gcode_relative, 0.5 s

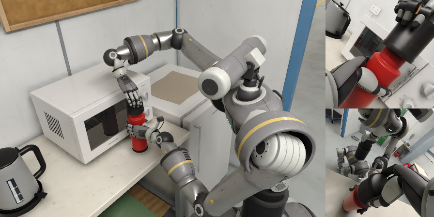R 533 -303 1072, -6 -4 -100, -54 84 0, 65, tips 12 2 105, 18 80 105, 3 80 105, -11 75 102, -23 75 91. L 525 -321 947, 5 -99 -15, -100 -5 -1, 68, tips 13 -6 106, 17 -90 101, 4 -82 106, -11 -86 102, -24 -91 83. Camera 472 700 1648, -5 -85 -53, -100 9 -4

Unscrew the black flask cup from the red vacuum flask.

T1 G91 G1 X-12.9 Y-10.5 Z54.4 A-0.2 B0.3 C-5.0 S50.7
T1 M100 (thumb) -2.0 -13.7 8.3
T1 M100 (index) 0.3 7.6 0.9
T1 M100 (middle) 0.2 4.3 0.0
T1 M100 (ring) 0.4 2.0 0.0
T2 G91 G1 X0.0 Y0.0 Z0.0 A0.0 B0.0 C0.0 S80.6
T2 M100 (thumb) -0.4 15.5 -2.2
T2 M100 (index) 0.0 -15.0 -8.1
T2 M100 (middle) 0.2 -13.1 -2.9
T2 M100 (ring) 0.0 -9.2 -3.2
T2 M100 (little) 0.4 -8.1 -5.8
